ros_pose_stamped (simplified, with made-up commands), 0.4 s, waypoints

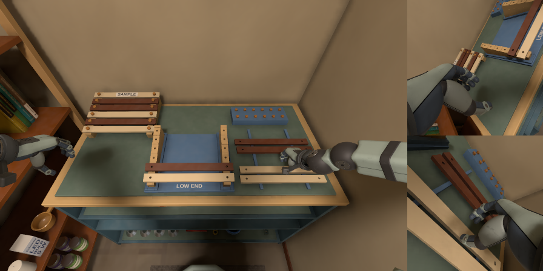R 508 -317 65, 1 -1 -100, 100 0 1, 33, tips 12 16 104, 20 62 106, 5 63 105, -9 34 56. L 396 379 258, 1 -1 -100, -94 34 -1, 45, tips 13 -11 104, 18 -68 105, 3 -68 106, -11 -68 102. Base. Head 0 49. Camera 131 0 671, 66 0 -75, 0 -100 0
right_pose: {position: {x: 0.5084, y: -0.3172, z: 0.0653}, orientation: {x: 0.707, y: 0.708, z: 0.001, w: 0.006}}
right_gripper: {position: 0.0334}
right_thumb: {thumb_x: 0.0123, thumb_y: 0.0162, thumb_z: 0.1043}
right_index: {index_x: 0.0196, index_y: 0.0617, index_z: 0.1056}
right_middle: {middle_x: 0.0048, middle_y: 0.0626, middle_z: 0.1048}
right_ring: {ring_x: -0.0087, ring_y: 0.0338, ring_z: 0.0555}
left_pose: {position: {x: 0.3961, y: 0.3787, z: 0.2576}, orientation: {x: 0.573, y: -0.820, z: 0.006, w: 0.001}}
left_gripper: {position: 0.0446}
left_thumb: {thumb_x: 0.0126, thumb_y: -0.0106, thumb_z: 0.1043}
left_index: {index_x: 0.0176, index_y: -0.0677, index_z: 0.1051}
left_middle: {middle_x: 0.0031, middle_y: -0.0678, middle_z: 0.1055}
left_ring: {ring_x: -0.0106, ring_y: -0.0681, ring_z: 0.1021}
base: {forward: 0.0000, left: 0.0000, turn_left: 0.000}
head: {pan: 0.000, tilt: 0.851}

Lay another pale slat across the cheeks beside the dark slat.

right_pose: {position: {x: 0.5140, y: -0.3107, z: 0.0378}, orientation: {x: 0.703, y: 0.711, z: 0.001, w: -0.001}}
right_gripper: {position: 0.0333}
right_thumb: {thumb_x: 0.0125, thumb_y: 0.0163, thumb_z: 0.1043}
right_index: {index_x: 0.0196, index_y: 0.0617, index_z: 0.1057}
right_middle: {middle_x: 0.0048, middle_y: 0.0627, middle_z: 0.1048}
right_ring: {ring_x: -0.0088, ring_y: 0.0338, ring_z: 0.0551}
left_pose: {position: {x: 0.3965, y: 0.3788, z: 0.2574}, orientation: {x: 0.573, y: -0.820, z: 0.007, w: 0.001}}
left_gripper: {position: 0.0448}
left_thumb: {thumb_x: 0.0127, thumb_y: -0.0102, thumb_z: 0.1041}
left_index: {index_x: 0.0177, index_y: -0.0675, index_z: 0.1048}
left_middle: {middle_x: 0.0031, middle_y: -0.0680, middle_z: 0.1056}
left_ring: {ring_x: -0.0106, ring_y: -0.0683, ring_z: 0.1021}
head: {pan: -0.002, tilt: 0.849}
